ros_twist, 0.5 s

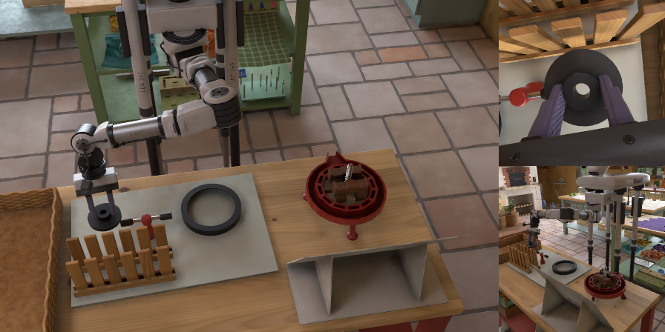R 667 -283 166, 34 3 -94, 11 -99 1, 40. Base. Camera 1698 -50 1439, -66 11 -74, 16 99 0

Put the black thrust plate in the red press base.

twist: {linear: {x: -0.015, y: 0.253, z: 0.081}, angular: {x: 0.01, y: 0.01, z: -0.05}}
gripper: {position: 0.000}
cmd_vel: {linear: {x: 0.000, y: 0.000}, angular: {z: 0.000}}
